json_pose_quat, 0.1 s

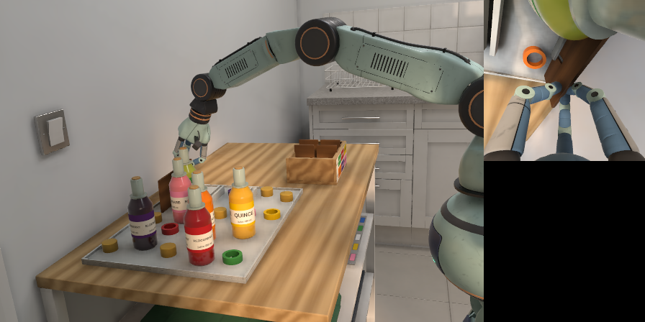R 763 -164 98, 44 -7 -90, 90 1 44, 1, tips 0 -13 145, 5 4 145, -5 4 146. Base. Camera 127 1021 478, 34 -90 -28, -94 -34 -8
{"arm": {"position": [0.763, -0.164, 0.098], "rotation": [0.183, 0.690, 0.688, 0.134], "gripper": 0.001, "thumb": [0.000, -0.013, 0.145], "index": [0.005, 0.004, 0.145], "middle": [-0.005, 0.004, 0.146]}, "base": [0.000, 0.000, 0.000]}

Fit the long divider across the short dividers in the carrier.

{"arm": {"position": [0.764, -0.164, 0.104], "rotation": [0.185, 0.689, 0.687, 0.135], "gripper": 0.036, "thumb": [0.000, 0.015, 0.126], "index": [-0.027, -0.016, 0.112], "middle": [0.028, -0.016, 0.112]}}
